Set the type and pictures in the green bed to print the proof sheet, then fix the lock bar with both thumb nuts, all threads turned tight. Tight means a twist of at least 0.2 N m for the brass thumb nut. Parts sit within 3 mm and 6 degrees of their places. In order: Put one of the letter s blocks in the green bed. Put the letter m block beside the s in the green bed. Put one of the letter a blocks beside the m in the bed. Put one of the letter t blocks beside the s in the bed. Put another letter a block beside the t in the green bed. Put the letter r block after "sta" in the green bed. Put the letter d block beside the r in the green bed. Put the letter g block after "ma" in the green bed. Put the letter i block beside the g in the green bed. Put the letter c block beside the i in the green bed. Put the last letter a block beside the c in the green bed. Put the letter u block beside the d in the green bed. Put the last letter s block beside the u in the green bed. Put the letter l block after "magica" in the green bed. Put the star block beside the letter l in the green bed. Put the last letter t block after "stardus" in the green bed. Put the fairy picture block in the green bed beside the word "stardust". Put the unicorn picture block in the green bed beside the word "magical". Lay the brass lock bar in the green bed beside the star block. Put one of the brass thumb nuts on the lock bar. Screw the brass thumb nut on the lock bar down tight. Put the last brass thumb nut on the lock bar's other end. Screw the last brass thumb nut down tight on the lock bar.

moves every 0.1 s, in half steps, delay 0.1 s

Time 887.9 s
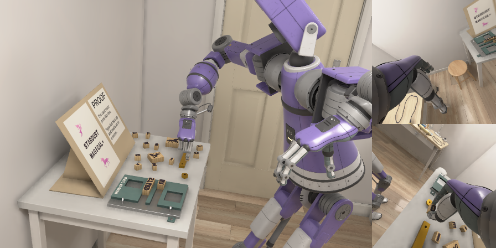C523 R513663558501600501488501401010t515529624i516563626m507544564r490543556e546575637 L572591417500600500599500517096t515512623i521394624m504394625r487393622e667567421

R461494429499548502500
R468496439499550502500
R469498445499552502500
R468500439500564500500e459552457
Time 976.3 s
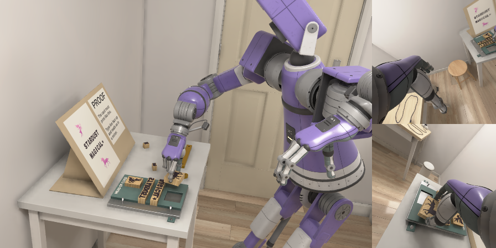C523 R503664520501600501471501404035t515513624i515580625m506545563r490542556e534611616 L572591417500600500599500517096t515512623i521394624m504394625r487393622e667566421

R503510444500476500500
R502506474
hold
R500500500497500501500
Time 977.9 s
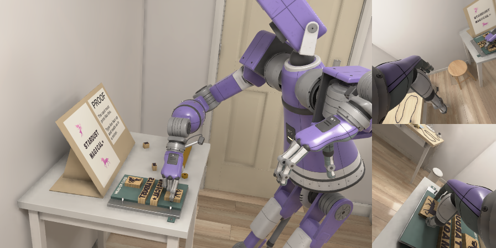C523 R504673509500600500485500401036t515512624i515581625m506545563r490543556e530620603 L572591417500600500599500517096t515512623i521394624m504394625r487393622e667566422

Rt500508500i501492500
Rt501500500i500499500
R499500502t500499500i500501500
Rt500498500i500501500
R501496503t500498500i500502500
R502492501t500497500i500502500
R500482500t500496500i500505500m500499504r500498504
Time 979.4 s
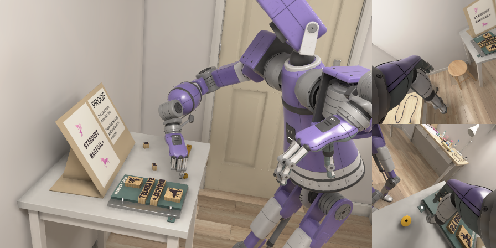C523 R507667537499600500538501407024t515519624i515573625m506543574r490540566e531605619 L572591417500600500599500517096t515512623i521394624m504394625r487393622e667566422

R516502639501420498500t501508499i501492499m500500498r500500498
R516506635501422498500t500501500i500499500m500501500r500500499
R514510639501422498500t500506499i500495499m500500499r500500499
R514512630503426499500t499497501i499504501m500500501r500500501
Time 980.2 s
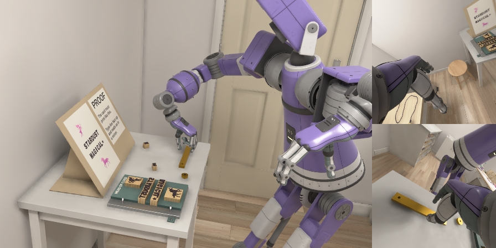C523 R512670587500600499598500480022t515521625i515572626m506543574r490540566e538592630 L573591417500600500599500517096t515512623i521394624m504394625r487393622e667566422

hold
hold
hold
R498518499
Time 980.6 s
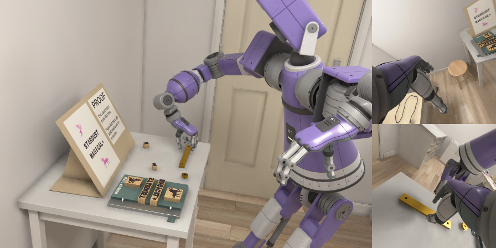C523 R513670589500600500599500485021t515521624i515572626m506544574r490540566e538591630 L572591417500600500599500517096t515512623i521394624m504394625r487393622e667566422

R496536498t500501500i500499500
R498538499t501506499i501494499
R500528500t500503500i500497500
R500516500t500505500i500495500
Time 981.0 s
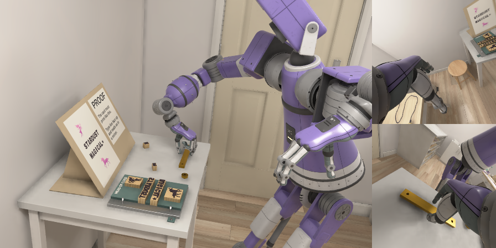C523 R512676589500600500599500485017t515524624i516569625m506543574r490540566e537595628 L572591417500600500599500517096t515512623i521394624m504394625r487393622e667566421

R500508500i499497500
R500504500t500504500i500495500
Rt500504500i499500500
Rt500504500
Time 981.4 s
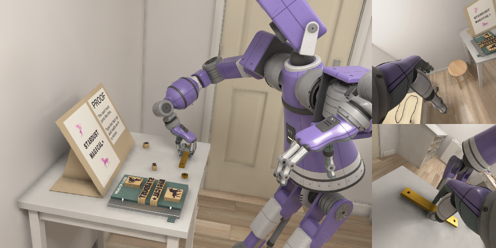C523 R512678589500600500599500485012t515528624i515566626m506544574r490540566e537596628 L572591417500600500599500517096t515512623i521394624m504394625r487393622e667566421

Rt500504500
Rt500502499i501495499
Rt501509497i502488497m500500498r500500498
Rt501516495i503481495m500500497r500500497
Rt502517494i503481494m500500497
R500498500t502517494m500500497r500500497
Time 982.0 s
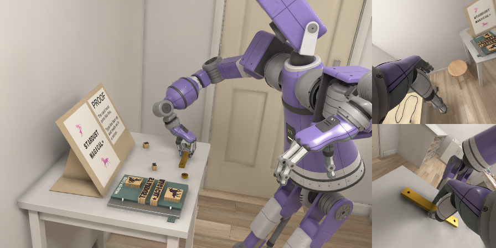C523 R512678589500600500599500485008t515531624i515565625m506544572r490540564e537596628 L572591417500600500599500517096t515512623i521394624m504394625r487393622e667566421

R500490500m500500497r500500497
R500480500m500500497
R500466500m500500497r500501497
R499458497500502500500
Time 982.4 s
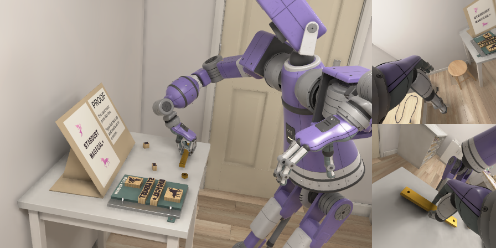C523 R512676589500600500599500485008t516531624i516565625m506544568r490540560e537595628 L572591417500600500599500517096t515512623i521394624m504394625r487393622e667566422

R494462486500508500500m500500497r500501497e496480504
R489474468500514500500
R483480445500526500500m500500497r500501498
R478480427500534500500
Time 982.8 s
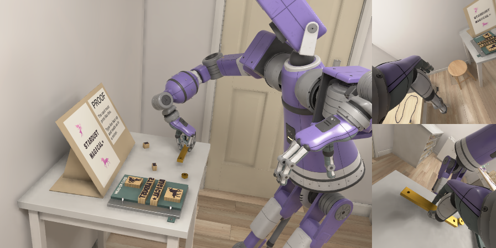C523 R511669585500600501597500478008t516531624i516565625m506544565r490541557e537592629 L572591417500600500599500517096t515512623i521394624m504394625r487393622e667566422

R475480416500540500500
R473482415498542499500m500501499r500501499
R473484415498542499500
R473488415500540500500
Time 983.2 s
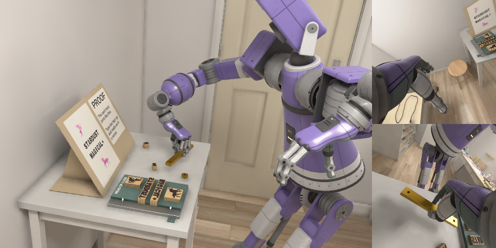C523 R505666568500600501587500451008t516531624i516565625m506544563r490543556e533597624 L572591417500600500599500517096t515512623i521394624m504394625r487393622e667566422

R473490415499540502500
R472492412499542502500
R474492413499542502500
R475494416498540499500e480518468
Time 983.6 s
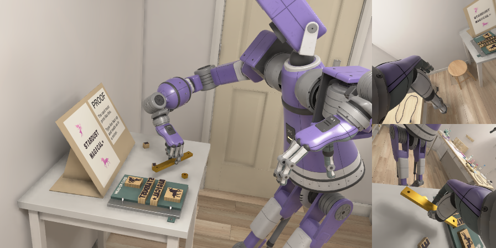C523 R500665550500600501569500427008t516531624i516565625m506545563r490543556e529602618 L572591417500600500599500517096t515512623i521394624m504394625r487393622e667566422

R475494416497540501500e478516467
R473496415499540502500
R474496413499542502500
R474496413500542500500
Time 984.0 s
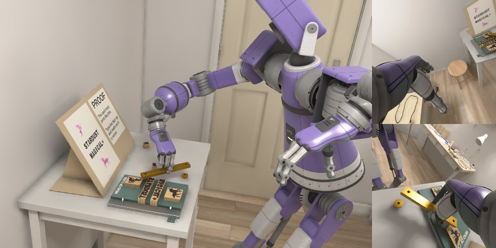C523 R494664532500600500545500411008t516531624i516565625m506545563r490543556e524607611 L572591417500600500599500517096t515512623i521394624m504394625r487393622e667566421

R475498416500540500500
R473502415499540502500
R475504416499540502500
R475506416499542502500
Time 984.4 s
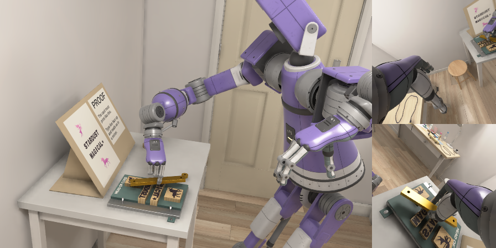C523 R488665514501600500517500401008t516531624i516565625m506545563r490543556e520612601 L572591417500600500599500517096t515512623i521394624m504394625r487393622e667566421

R476508423499538502500
R477510428499534502500
R482510446499526502500
R488506465499518502500
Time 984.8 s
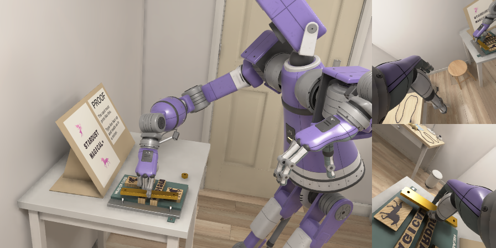C523 R484667498501600500491500400008t516531624i516565625m506545563r490543556e518616589 L572591417500600500599500517096t515512623i521394624m504394625r487393622e667566421

R495502484
hold
R500498500
hold
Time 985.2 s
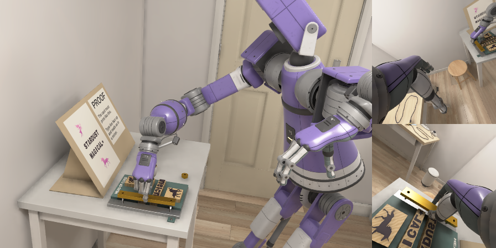C523 R482668495500600500485500401008t516531624i516565625m506545563r490543556e518618585 L572591417500600500599500517096t515512623i521394624m504394625r487393622e667566421

hold
R501502498501502503500
R501506498502504505500
R503510499t503516495
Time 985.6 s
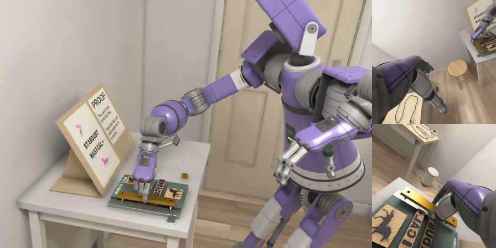C523 R482668495499600500484500401008t516531624i516565625m506545563r490543556e518618585 L572591417500600500599500517096t515512623i521394624m504394625r487393622e667566422

R501510498
hold
R500500500
hold
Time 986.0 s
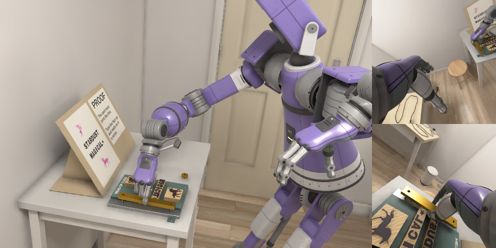C523 R482670495498600500484500401009t517531624i516564625m506545563r490543556e518619584 L572591417500600500599500517096t515512623i521394624m504394625r487393622e667566422

hold
hold
R500500500
R499500497
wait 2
R500502500
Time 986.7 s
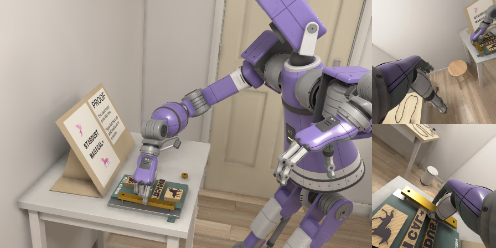C523 R482670494498600501484500401009t517531624i516564625m506545563r490543556e518619584 L572591417500600500599500517096t515512623i521394624m504394625r487393622e667566422

hold
R500502504500498500500
R502502505
R500502504500496500500
R501504503
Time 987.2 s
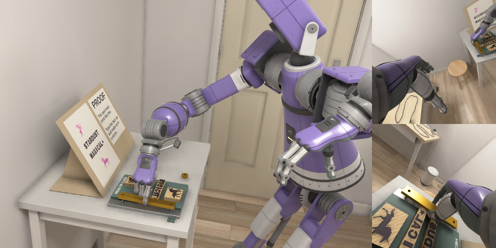C523 R482670495498600500485500401008t517531624i516564625m506545563r490543556e518619584 L572591417500600500599500517096t515512623i521394624m504394625r487393622e667566422

R500504500t500517495i502482494
hold
R500506500
R499508502
R500498500
hold
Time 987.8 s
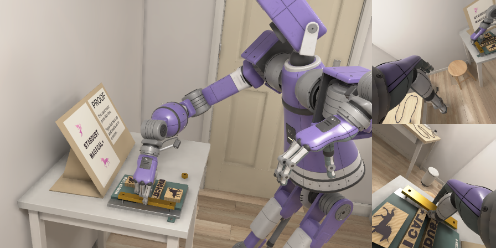C523 R483670495498600500486500401008t517531624i515564625m507545563r490543556e518619584 L573591417500600500599500517096t515512623i521394624m504394625r487393622e667566422

hold
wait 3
R498496499
R497490501
R498484499499500502500
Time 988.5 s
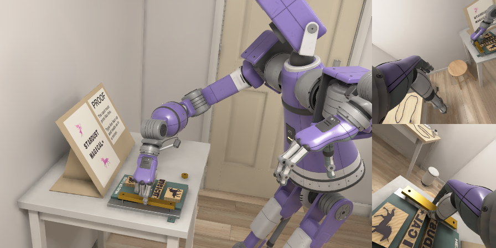C523 R482670495498600501486500401009t516531624i515564625m507545563r490543556e518618584 L572591417500600500599500517096t515512623i521394624m504394625r487393622e667566422

R500480500
hold
hold
hold
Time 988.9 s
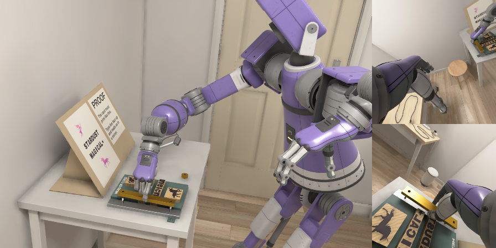C523 R482667495497600500486500401009t516531624i515564625m507545563r490543556e518618585 L572591417500600500599500517096t515512623i521394624m504394625r487393622e667566422

hold
hold
hold
hold
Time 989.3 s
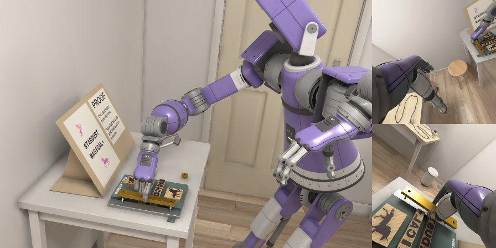C523 R482668495497600500486500401009t516531624i515564625m507545563r490543556e518618585 L572591417500600500599500517096t515512623i521394624m504394625r487393622e667566422

hold
R501504498502498501500
R501510498501496503500
R501512498
R500510500
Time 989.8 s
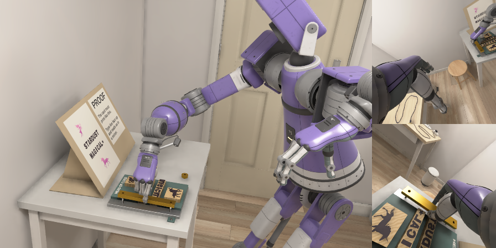C523 R482669495497600501487500401009t516531624i515564625m507545563r490543556e518618584 L572591417500600500599500517096t515512623i521394624m504394625r487393622e667566422

R500506500
hold
Rt500517494
hold
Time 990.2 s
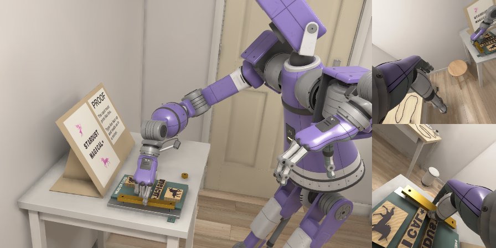C523 R482671495496600500488500401009t516531624i515564625m507545563r490543556e518619584 L572591417500600500599500517096t515512623i521394624m504394625r487393622e667566422

hold
R500500500
R500504500
R500506500
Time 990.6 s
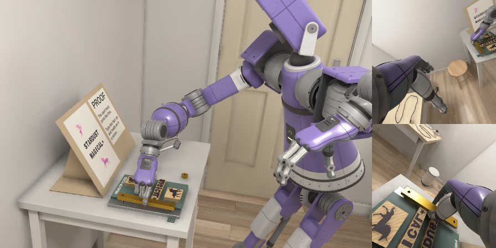C523 R482671495496600500488500401009t516531624i515564625m507545563r490543556e518619584 L572591417500600500599500517096t515512623i521394624m504394625r487393622e667566422

R500506500
R500504500
R502504501
hold
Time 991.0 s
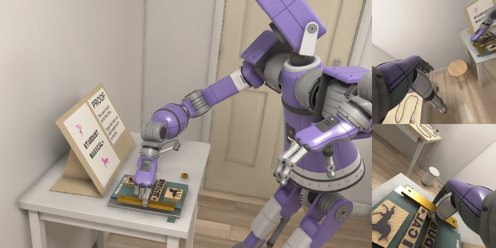C523 R482672495496600500488500401009t516531624i515564625m507545563r490543556e519619584 L572591417500600500599500517096t515512623i521394624m504394625r487393622e667566422

R500504500
R498504499
R500498500
hold
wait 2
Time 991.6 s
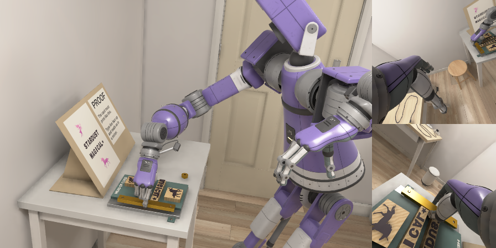C523 R482673495496600501488500401009t515531624i515564625m507545563r490543556e519619584 L572591417500600500599500517096t515512623i521394624m504394625r487393622e667566422

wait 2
Rt500514496i502485495
R500500500t500505499i501494499
Rt500499500i500501500
R500498500t500499500i500501500
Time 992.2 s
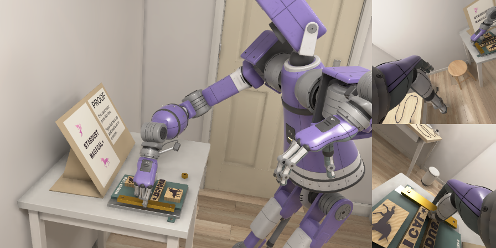C523 R482673495496600500488500401009t515530624i515564625m507545563r490543556e519619584 L572591417500600500599500517096t515512623i521394624m504394625r487393622e667566422

R500492500t500498500i500502500m500500501
R500492500t500494500i500505500m500499504r500498504
R500484500r500499505
R502476501t500497500i500502500m500497505r500499505
